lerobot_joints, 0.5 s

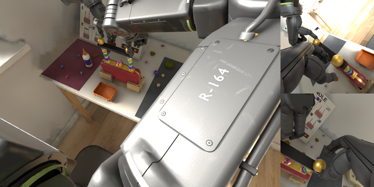R joints 111 21 -120 108 62 -65 103, 529 -37 255, -1 1 -100, 100 -9 -1, 38, tips 8 11 104, 20 62 105, 5 62 105, -8 33 55, -18 33 50. L joints 91 34 -98 79 127 -68 -71, 532 86 255, 0 1 -100, 29 96 1, 31, tips 12 -17 104, 18 -59 105, 5 -62 105, -8 -34 55, -18 -33 49. Torso joints 787. Base. Camera 150 -219 644, 47 17 -87, 41 -91 4
{"right_j1.pos": 110.9, "right_j2.pos": 20.8, "right_j3.pos": -120.1, "right_j4.pos": 108.4, "right_j5.pos": 62.3, "right_j6.pos": -65.4, "right_j7.pos": 102.6, "right_grip.pos": 48, "right_thumb_x.pos": 7.7, "right_thumb_y.pos": 11.2, "right_thumb_z.pos": 103.9, "right_index_x.pos": 19.7, "right_index_y.pos": 62.0, "right_index_z.pos": 105.0, "right_middle_x.pos": 5.5, "right_middle_y.pos": 62.3, "right_middle_z.pos": 104.9, "right_ring_x.pos": -7.9, "right_ring_y.pos": 33.4, "right_ring_z.pos": 54.9, "right_little_x.pos": -17.6, "right_little_y.pos": 32.9, "right_little_z.pos": 49.6, "left_j1.pos": 91.4, "left_j2.pos": 33.9, "left_j3.pos": -98.3, "left_j4.pos": 78.7, "left_j5.pos": 127.2, "left_j6.pos": -67.6, "left_j7.pos": -71.2, "left_grip.pos": 38, "left_thumb_x.pos": 12.1, "left_thumb_y.pos": -17.2, "left_thumb_z.pos": 104.1, "left_index_x.pos": 18.4, "left_index_y.pos": -59.4, "left_index_z.pos": 104.6, "left_middle_x.pos": 4.9, "left_middle_y.pos": -61.6, "left_middle_z.pos": 104.7, "left_ring_x.pos": -8.3, "left_ring_y.pos": -33.6, "left_ring_z.pos": 55.1, "left_little_x.pos": -18.1, "left_little_y.pos": -33.1, "left_little_z.pos": 49.0, "t1.pos": 786.5, "forward.pos": 0.0, "left.pos": 0.0, "turn_left.pos": 0.0}

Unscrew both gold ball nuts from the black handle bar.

{"right_j1.pos": 110.9, "right_j2.pos": 17.7, "right_j3.pos": -119.9, "right_j4.pos": 106.4, "right_j5.pos": 64.4, "right_j6.pos": -70.3, "right_j7.pos": 108.5, "right_grip.pos": 36, "right_thumb_x.pos": 16.4, "right_thumb_y.pos": 20.0, "right_thumb_z.pos": 104.5, "right_index_x.pos": 19.8, "right_index_y.pos": 62.2, "right_index_z.pos": 105.0, "right_middle_x.pos": 5.5, "right_middle_y.pos": 62.3, "right_middle_z.pos": 104.9, "right_ring_x.pos": -8.0, "right_ring_y.pos": 33.4, "right_ring_z.pos": 55.1, "right_little_x.pos": -17.7, "right_little_y.pos": 33.0, "right_little_z.pos": 49.1, "left_j1.pos": 90.5, "left_j2.pos": 31.5, "left_j3.pos": -97.1, "left_j4.pos": 75.0, "left_j5.pos": 128.3, "left_j6.pos": -73.4, "left_j7.pos": -78.6, "left_grip.pos": 40, "left_thumb_x.pos": 11.8, "left_thumb_y.pos": -17.6, "left_thumb_z.pos": 104.1, "left_index_x.pos": 20.4, "left_index_y.pos": -62.2, "left_index_z.pos": 105.8, "left_middle_x.pos": 4.9, "left_middle_y.pos": -62.0, "left_middle_z.pos": 105.1, "left_ring_x.pos": -8.3, "left_ring_y.pos": -33.6, "left_ring_z.pos": 55.0, "left_little_x.pos": -18.1, "left_little_y.pos": -33.2, "left_little_z.pos": 49.8, "t1.pos": 786.1, "forward.pos": 0.0, "left.pos": 0.1, "turn_left.pos": 0.0}
